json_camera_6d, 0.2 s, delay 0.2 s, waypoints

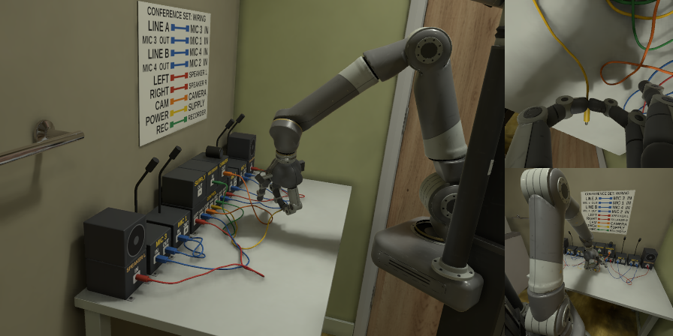R 97 125 1302, 0 86 51, -49 -44 75, 0, tips 0 -13 158, 30 95 176, 0 8 160, -30 95 176. Camera 574, 7 -95 -30
{"arm": {"position": [0.097, 0.125, 1.302], "rotation": [-0.874, 0.248, -0.418, -0.486, -0.444, 0.753], "gripper": 0.000, "thumb": [0.000, -0.013, 0.158], "index": [0.030, 0.095, 0.176], "middle": [0.000, 0.008, 0.160], "ring": [-0.030, 0.095, 0.176]}}

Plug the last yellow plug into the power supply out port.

{"arm": {"position": [0.100, 0.111, 1.256], "rotation": [-0.476, 0.398, -0.784, -0.871, -0.340, 0.356], "gripper": 0.000, "thumb": [0.000, -0.002, 0.151], "index": [0.030, 0.098, 0.175], "middle": [0.000, -0.012, 0.147], "ring": [-0.030, 0.099, 0.175]}}
